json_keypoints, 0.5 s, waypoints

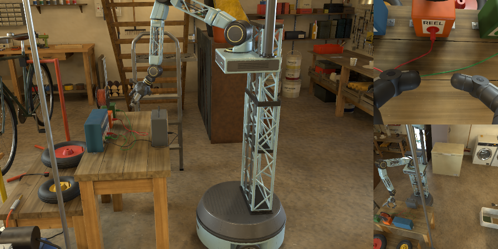R 718 -176 146, 61 -5 -79, -3 -100 3, 40, tips 0 -33 158, 30 124 157, 0 31 160, -30 124 157. Base. Camera 488 2017 833, -6 -93 -36, -100 7 -2
{"arm": {"points": [644.8, -170.5, 240.9, 718.5, -146.1, 144.6, 716.6, -206.1, 146.6], "thumb": [0.0, -32.6, 157.7], "index": [30.3, 124.3, 156.6], "middle": [0.0, 30.8, 159.9], "ring": [-30.3, 124.3, 157.0]}, "base": [0.0, 0.0, 0.000]}

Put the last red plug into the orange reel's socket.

{"done": true}
